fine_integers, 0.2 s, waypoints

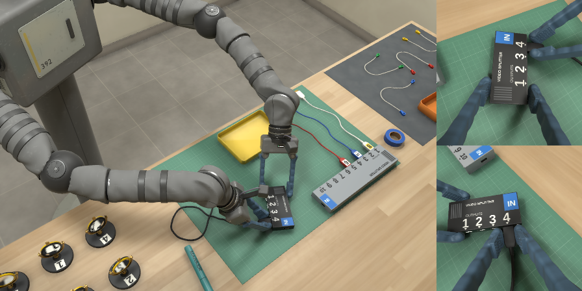R 791 -9 24, 46 40 -80, 65 -76 -1, 18. L 774 95 23, 31 -50 -81, -83 -55 2, 60. Camera 958 -537 1013, -32 54 -78, 84 54 2
79057,-863,2369,-26079,-9567,-8769,1842,77439,9454,2320,24081,-12807,7640,6038

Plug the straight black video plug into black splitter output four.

79564,-208,2511,-25992,-9703,-8923,0,76691,8731,2011,23530,-13476,7294,4924
